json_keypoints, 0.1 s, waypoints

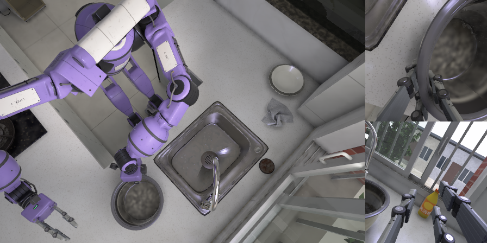R 489 -588 1093, 97 24 -1, 24 -93 28, 38. L 494 -306 901, 19 -16 -97, 74 -63 25, 10. Camera 681 -185 1984, -22 20 -95, 69 72 0
{"right": {"points": [372.8, -617.3, 1094.5, 482.2, -560.9, 1085.0, 496.0, -614.9, 1101.5]}, "left": {"points": [471.9, -287.1, 1017.1, 505.5, -316.0, 904.5, 483.0, -296.9, 897.1]}}

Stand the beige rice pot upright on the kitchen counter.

{"right": {"points": [373.0, -616.8, 1095.1, 482.2, -560.1, 1084.9, 496.3, -614.0, 1101.3]}, "left": {"points": [471.8, -284.3, 1007.6, 502.5, -312.1, 894.5, 487.4, -299.4, 889.1]}}
